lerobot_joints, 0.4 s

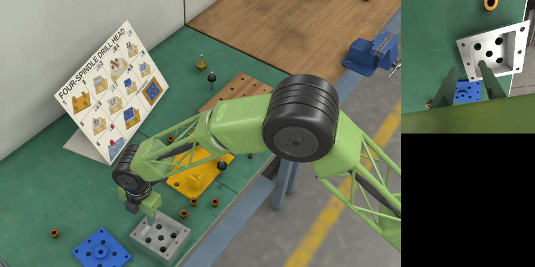R joints -14 43 91 0 46 106, 902 203 70, 0 0 -100, -100 4 0, 46. Torso joints 572. Base. Camera 426 695 1202, 33 -57 -75, -86 -51 0
{"j1.pos": -13.6, "j2.pos": 43.4, "j3.pos": 91.3, "j4.pos": -0.3, "j5.pos": 45.5, "j6.pos": 106.1, "grip.pos": 44, "t1.pos": 572.1, "forward.pos": 0.0, "left.pos": 0.0, "turn_left.pos": 0.0}

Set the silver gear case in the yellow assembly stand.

{"j1.pos": -13.6, "j2.pos": 45.6, "j3.pos": 92.6, "j4.pos": -0.3, "j5.pos": 42.0, "j6.pos": 106.1, "grip.pos": 44, "t1.pos": 572.1, "forward.pos": 0.0, "left.pos": -0.2, "turn_left.pos": 0.0}
